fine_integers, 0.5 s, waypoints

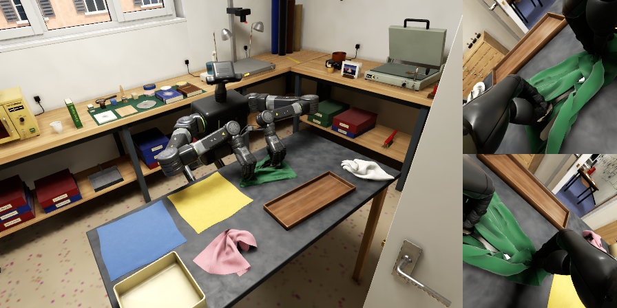R 437 -122 47, 0 0 -100, 100 0 0, 0, tips 14 45 125, 22 51 126, 4 47 125, -13 47 122, -28 49 109. L 433 34 32, -1 0 -100, -98 19 1, 0, tips 15 -42 124, 22 -51 125, 4 -50 125, -13 -51 122, -28 -53 109. Base. Camera 1252 -754 823, -70 46 -54, 59 80 -8
43710,-12205,4677,-22250,-22139,34,0,1389,4521,12482,2206,5106,12592,401,4655,12519,-1282,4694,12188,-2767,4915,10889,43264,3376,3224,20028,-24163,-109,0,1485,-4151,12394,2164,-5142,12526,404,-4972,12528,-1269,-5124,12173,-2786,-5271,10889,0,0,0

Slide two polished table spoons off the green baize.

43721,-12218,4675,-22258,-22134,34,0,1987,8187,10565,1840,2830,11521,508,3719,11976,-1278,4740,12195,-2780,4937,10885,43259,3358,2554,20030,-24159,-107,0,1506,-4478,12292,2125,-4858,12420,416,-4954,12482,-1270,-5200,12173,-2785,-5327,10888,-11,2,1
